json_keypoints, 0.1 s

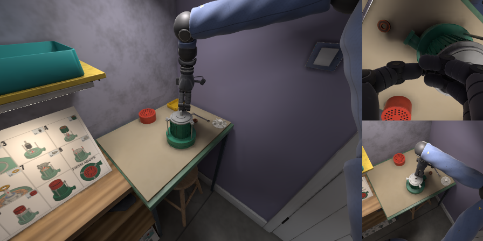R 745 -129 160, -6 2 -100, -95 31 6, 0, tips 0 -12 158, 15 4 157, -15 13 161. Base. Head -8 36. Camera 143 -17 536, 80 -12 -60, -15 -99 0
{"arm": {"points": [752.1, -131.8, 280.2, 754.7, -132.1, 159.8, 735.7, -126.0, 161.0], "thumb": [0.0, -11.8, 158.2], "index": [15.2, 4.0, 157.5], "middle": [-15.2, 13.1, 161.0]}, "base": [0.0, 0.0, 0.000], "head": [-0.147, 0.632]}

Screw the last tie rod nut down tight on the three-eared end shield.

{"arm": {"points": [748.4, -130.6, 279.7, 748.4, -134.4, 159.4, 733.6, -121.1, 160.6], "thumb": [0.0, -5.1, 154.1], "middle": [-15.2, 5.6, 157.0]}, "head": [-0.145, 0.632]}
